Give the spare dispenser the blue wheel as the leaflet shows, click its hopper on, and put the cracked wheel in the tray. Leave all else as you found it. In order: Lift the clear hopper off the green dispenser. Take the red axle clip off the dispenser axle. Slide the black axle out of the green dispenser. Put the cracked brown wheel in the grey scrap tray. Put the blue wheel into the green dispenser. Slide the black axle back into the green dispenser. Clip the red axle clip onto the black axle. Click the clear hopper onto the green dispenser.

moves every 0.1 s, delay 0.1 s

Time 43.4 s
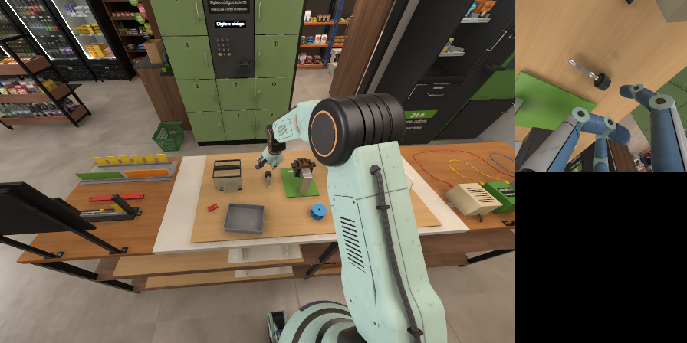C548 R519644394494597525465474590055t500528603i534519647m466519647e541537307 E496548

R540466510494461493500
R545476510493458493500
R548480504493456492500
R547480497493456492500
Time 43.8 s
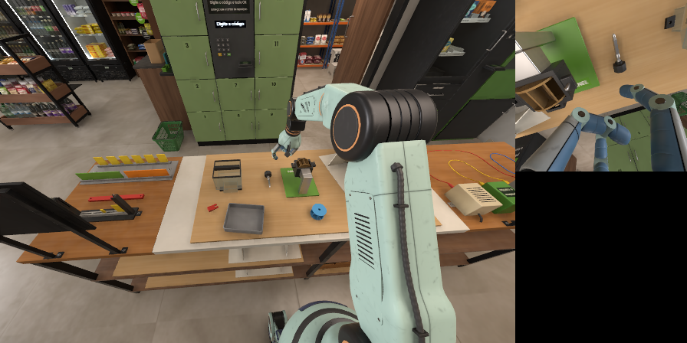C548 R535633397492599514422485561055t500529603i534519647m466519647e548537308 E496548

R545481489494458492500
R543483484494460493500
R532490485495469494500
R521497489497479496500
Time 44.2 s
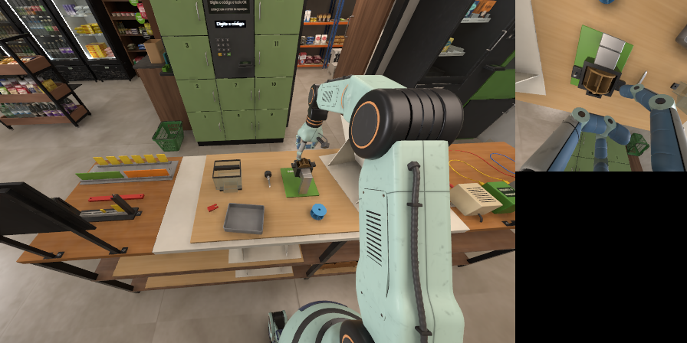C548 R554625392497600503400497506055t500528603i534519647m466519647e555536308 E496548

R510501495498490497500
R503501499
hold
R499500500500500500500
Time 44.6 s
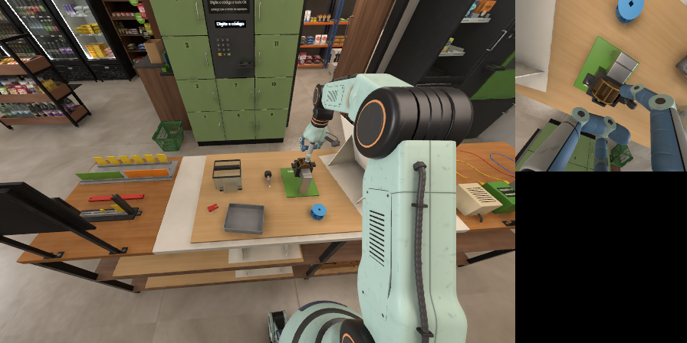C548 R558625390500600500400500493055t500529603i534519647m466519647e557535307 E496548

hold
R500502500
R499511500
R499521500
R499524500
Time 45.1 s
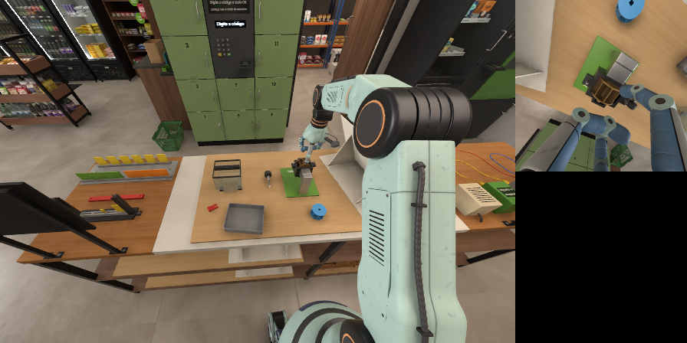C548 R558628390500600500400500493055t500529603i534519647m466519647e556537308 E496548

R500520500
R500512500
hold
hold
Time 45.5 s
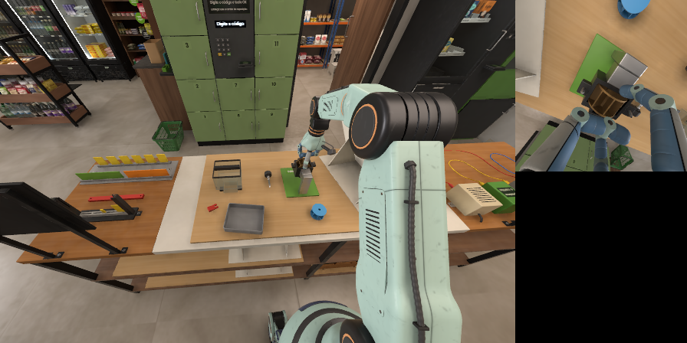C548 R558635390500600500400500493055t500528603i534519647m466519647e556538310 E496548

hold
Ri493496500m507497500
Ri496498502m504498502
Ri496498502m504498502
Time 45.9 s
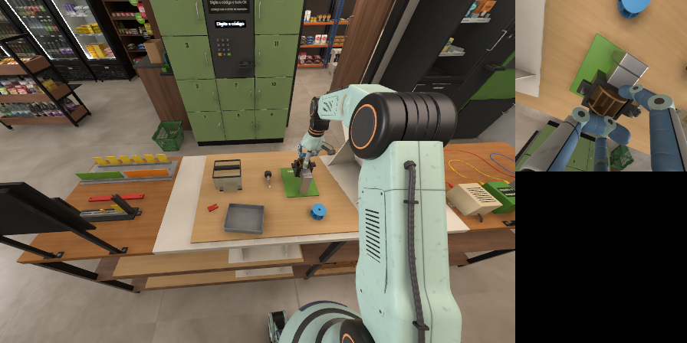C548 R558635390500600500400500493051t500529603i531518647m469518647e556538310 E496548

Ri496498501m504498501
Ri496498501m504498501
Ri496498501m504498501
Ri496498501m504497501
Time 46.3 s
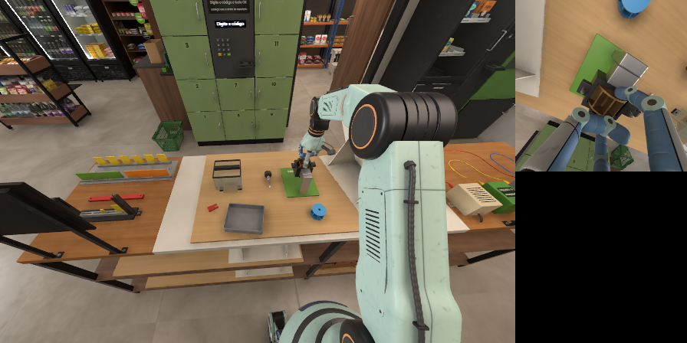C548 R558635390500600500400500493045t500528603i527515650m473516650e556538310 E496548

Ri496498501m504497501
Ri496498501m504498501
Ri495498501m505498501
Rm505499501
Ri493498500m507499500
R500500500
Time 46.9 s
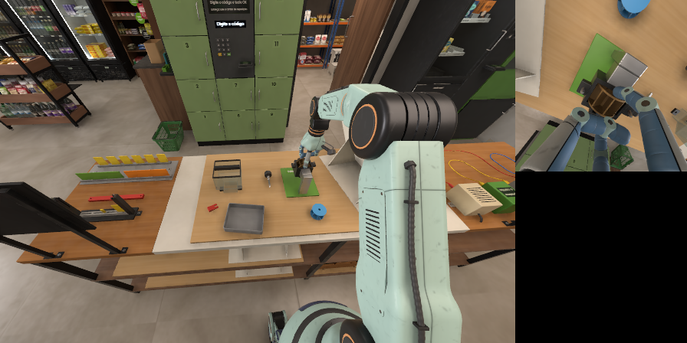C548 R558635390500600500400500493043t500528603i526514652m474514652e556538310 E496548

R500491500
R500481500
R500475500
R499474499
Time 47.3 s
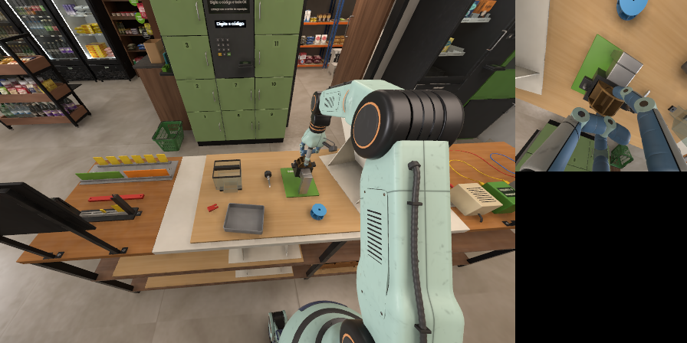C548 R558630390500600500400500493042t500529603i526514653m474514653e556537308 E496548

R493474494
R485478488
R472494478
R460511470
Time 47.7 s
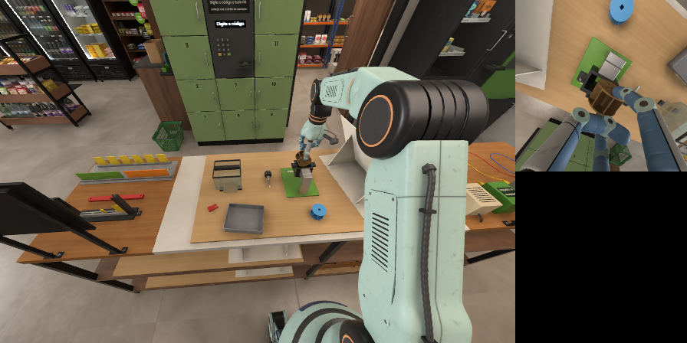C548 R551620385500600500400500493042t500528603i526514653m474514653e553530302 E496548

R455518466
R455519465
R456519466
R455519466
